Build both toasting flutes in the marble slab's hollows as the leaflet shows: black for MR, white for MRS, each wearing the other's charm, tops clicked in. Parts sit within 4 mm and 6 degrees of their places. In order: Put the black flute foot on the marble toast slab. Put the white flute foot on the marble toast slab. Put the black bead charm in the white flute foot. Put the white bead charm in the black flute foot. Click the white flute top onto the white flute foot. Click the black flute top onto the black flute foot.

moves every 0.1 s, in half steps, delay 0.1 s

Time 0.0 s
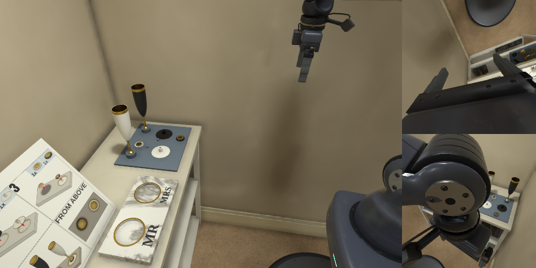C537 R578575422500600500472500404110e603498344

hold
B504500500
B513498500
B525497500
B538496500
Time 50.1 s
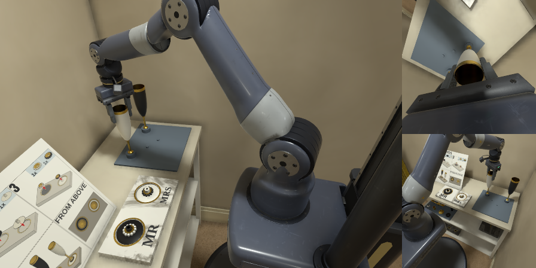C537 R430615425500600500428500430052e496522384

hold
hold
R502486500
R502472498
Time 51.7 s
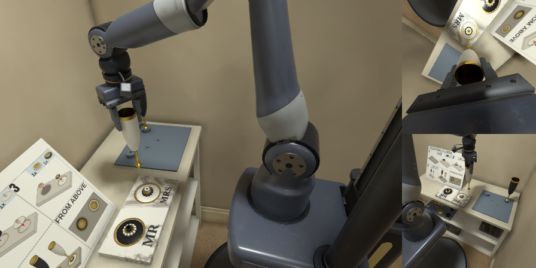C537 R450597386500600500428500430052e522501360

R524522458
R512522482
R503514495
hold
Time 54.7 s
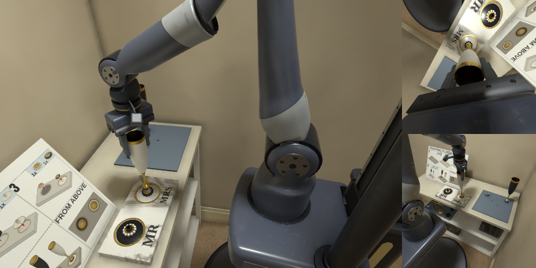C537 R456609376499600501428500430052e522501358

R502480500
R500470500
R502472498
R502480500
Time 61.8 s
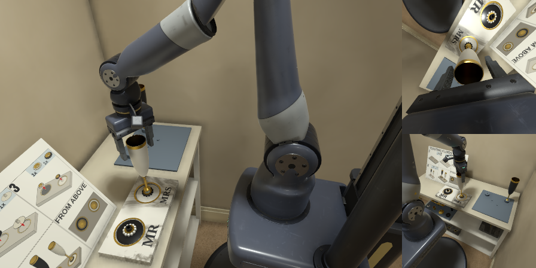C537 R456610375500600500428500430075e522501358

R498448510
R497454524
R493462552
R487472579
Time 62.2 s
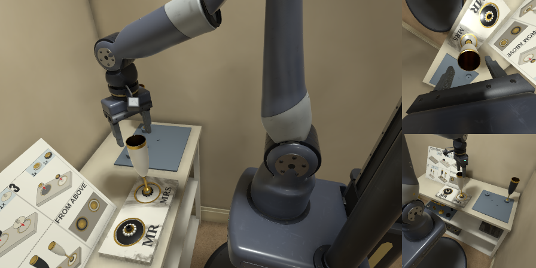C537 R455599378500600500428500430075e526500357

R481480594
R479486602
R481490606
R481494604502500498500
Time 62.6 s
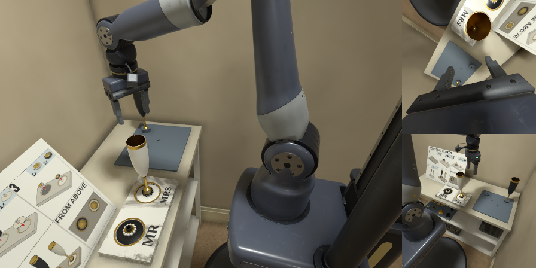C537 R451594397500600499428499430075e521502364

R481494604
R479496606502500500500
R481498606
R481500604
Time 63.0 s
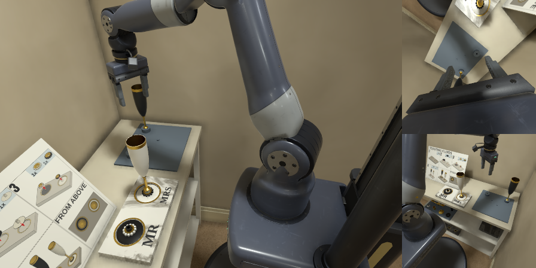C537 R447593420500600500428500430075e513508375

R481502602
R481504604
R481506602
R481510602
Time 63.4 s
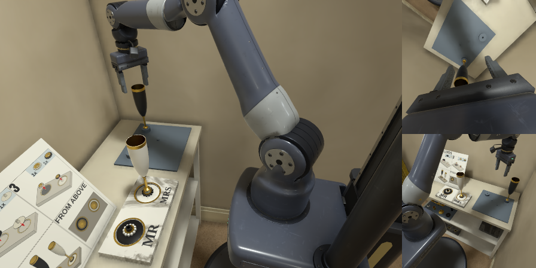C537 R442593443500600500428500430075e505519389

R482516590
R484522580
R491526551
R495522523
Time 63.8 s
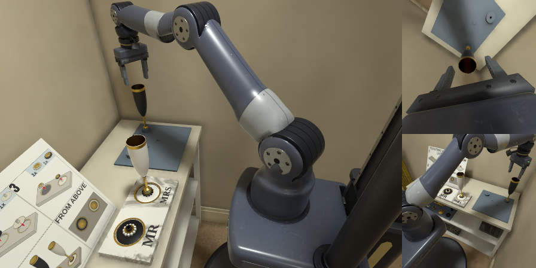C537 R438597464500600499428500430075e497536404

R500510508
R502502500
hold
hold
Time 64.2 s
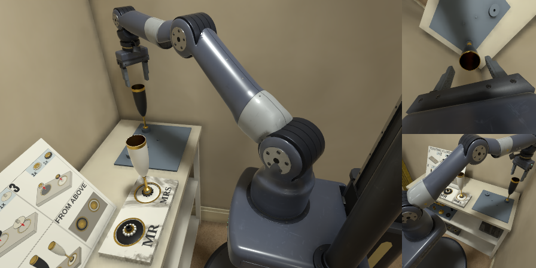C537 R437600467500600500428500430075e496540406

hold
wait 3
R503498497
hold
hold
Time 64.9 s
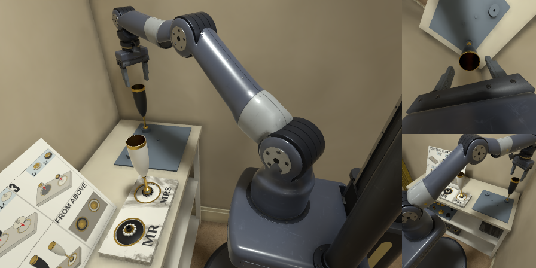C537 R437600467500600500428500430075e496540406

hold
R500514500
R500534500
R500548498
R500552498
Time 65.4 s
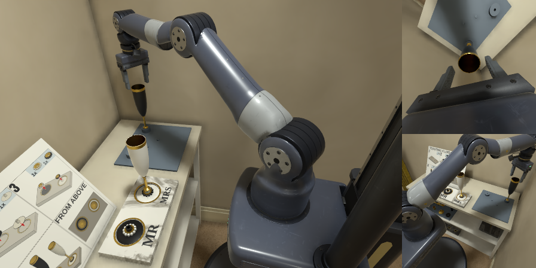C537 R437604467500600500428500430075e496540406

R500544500
R502530500500500500460
R502516498500500500460
R502506498502500500460
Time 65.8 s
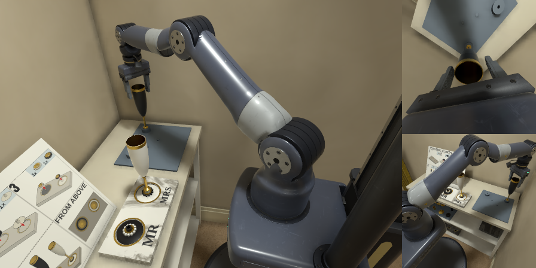C537 R437613467500600500428500430075e495542407

R502500498500500500460
R502498498500500502460
R502498498500500502490
R502498498500500500490
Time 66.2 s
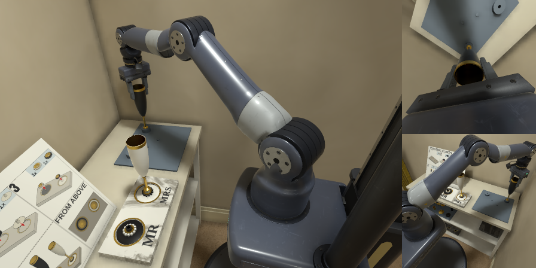C537 R437615467500600500428500430052e495542407

R500498498500500500490
hold
hold
R502484498
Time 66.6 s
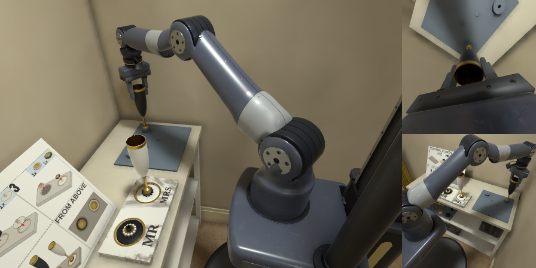C537 R437615467500600500428500430052e495542407

R502472498
R507462495
R515460487
R536460469
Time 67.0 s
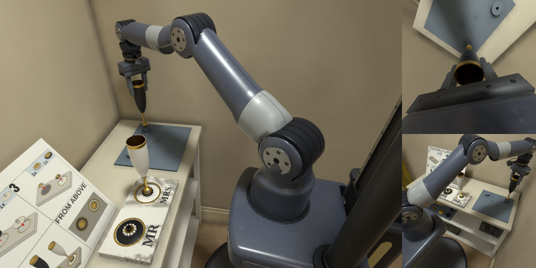C537 R438609466500600500428500430052e496540406

R556468451
R570474436
R574480426
R570484423
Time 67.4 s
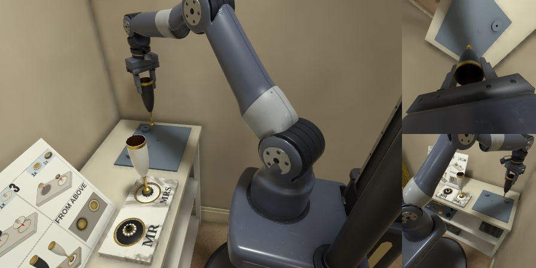C537 R448604456499600500428500430052e505524397

R569486421
R566486416
R562488413
R556490412
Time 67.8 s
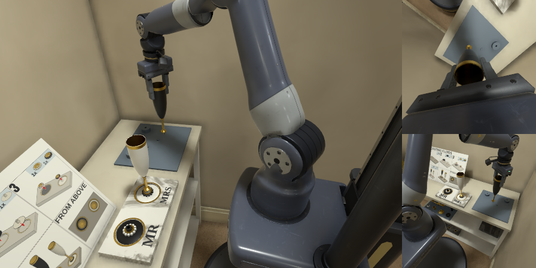C537 R464600437499600500428500430052e518509383

R553490407
R547490406
R542492403
R530494400
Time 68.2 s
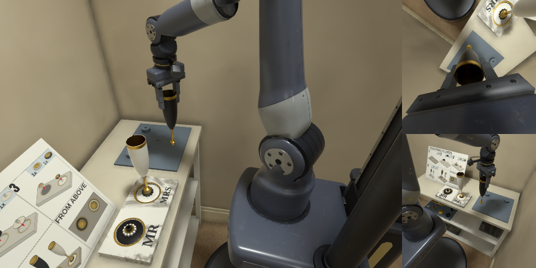C537 R476599416500600501428500430052e530500369

R523494397
R513494394
R503494394
R491496393
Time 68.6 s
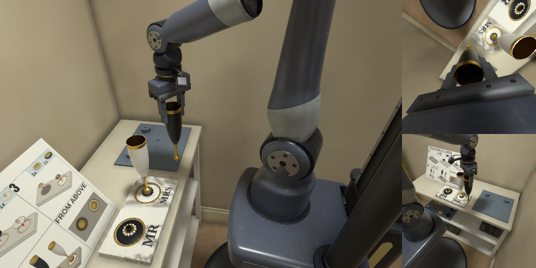C537 R480598394500600501428500430052e541497356

R480496395
R468498397
R459500401
R449500405
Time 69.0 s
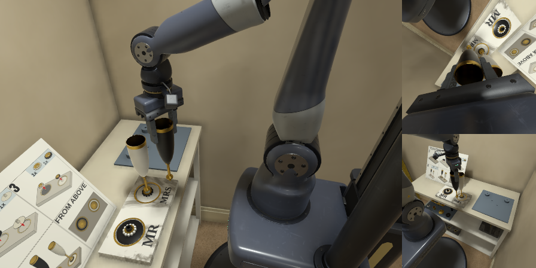C537 R475597371500600501428501430052e546496352

R443502407
R435506414
R429508421
R428512429
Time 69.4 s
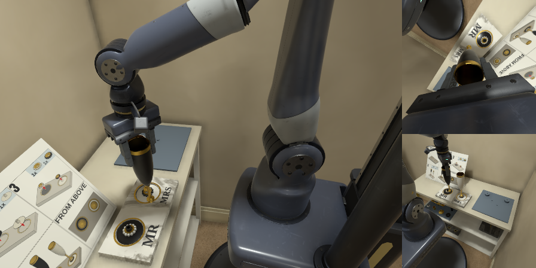C537 R465598354500600501428501430052e537497351

R435516443
R453518463
R471516481
R487510493
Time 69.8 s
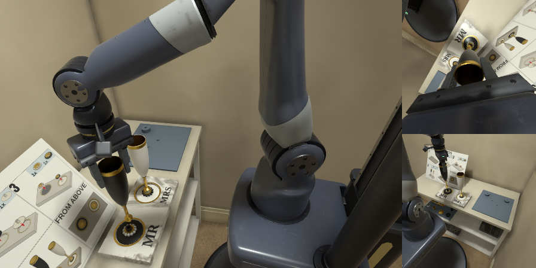C537 R451602342500600501428501430052e524500348

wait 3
R502498502
hold
R501498504
R501498506
